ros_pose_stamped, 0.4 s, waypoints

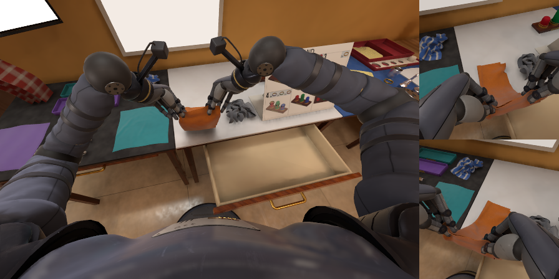R 449 -22 1001, -33 45 -83, 94 15 -30, 0, tips 15 41 126, 23 54 127, 2 52 127, -11 43 119, -28 49 109. L 440 69 1002, -17 -53 -83, -95 -15 29, 0, tips 13 -44 125, 22 -52 126, 2 -49 127, -11 -43 120, -27 -49 109. Base. Head -3 58. Camera 119 -4 1343, 53 -3 -85, -5 -100 0
right_pose: {position: {x: 0.4487, y: -0.0220, z: 1.0011}, orientation: {x: -0.651, y: -0.700, z: -0.057, w: 0.287}}
right_gripper: {position: 0.0000}
right_thumb: {thumb_x: 0.0154, thumb_y: 0.0414, thumb_z: 0.1258}
right_index: {index_x: 0.0226, index_y: 0.0541, index_z: 0.1268}
right_middle: {middle_x: 0.0022, middle_y: 0.0520, middle_z: 0.1271}
right_ring: {ring_x: -0.0110, ring_y: 0.0434, ring_z: 0.1189}
right_little: {little_x: -0.0279, little_y: 0.0491, little_z: 0.1088}
left_pose: {position: {x: 0.4400, y: 0.0691, z: 1.0022}, orientation: {x: 0.750, y: -0.593, z: 0.103, w: 0.274}}
left_gripper: {position: 0.0000}
left_thumb: {thumb_x: 0.0126, thumb_y: -0.0436, thumb_z: 0.1246}
left_index: {index_x: 0.0223, index_y: -0.0515, index_z: 0.1261}
left_middle: {middle_x: 0.0015, middle_y: -0.0493, middle_z: 0.1266}
left_ring: {ring_x: -0.0113, ring_y: -0.0433, ring_z: 0.1196}
left_little: {little_x: -0.0271, little_y: -0.0488, little_z: 0.1093}
base: {forward: 0.0000, left: 0.0000, turn_left: 0.000}
head: {pan: -0.054, tilt: 1.012}

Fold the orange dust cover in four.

right_pose: {position: {x: 0.4275, y: -0.0250, z: 1.0045}, orientation: {x: -0.654, y: -0.694, z: -0.041, w: 0.299}}
right_thumb: {thumb_x: 0.0212, thumb_y: 0.0896, thumb_z: 0.0984}
right_index: {index_x: 0.0174, index_y: 0.0245, index_z: 0.1120}
right_middle: {middle_x: 0.0049, middle_y: 0.0366, middle_z: 0.1185}
right_ring: {ring_x: -0.0120, ring_y: 0.0445, ring_z: 0.1189}
right_little: {little_x: -0.0278, little_y: 0.0490, little_z: 0.1087}
left_pose: {position: {x: 0.4186, y: 0.0653, z: 1.0059}, orientation: {x: 0.748, y: -0.590, z: 0.090, w: 0.290}}
left_thumb: {thumb_x: 0.0207, thumb_y: -0.0866, thumb_z: 0.0986}
left_index: {index_x: 0.0182, index_y: -0.0254, index_z: 0.1120}
left_middle: {middle_x: 0.0055, middle_y: -0.0353, middle_z: 0.1186}
left_ring: {ring_x: -0.0113, ring_y: -0.0426, ring_z: 0.1189}
left_little: {little_x: -0.0271, little_y: -0.0487, little_z: 0.1093}
base: {forward: -0.0001, left: 0.0000, turn_left: 0.000}
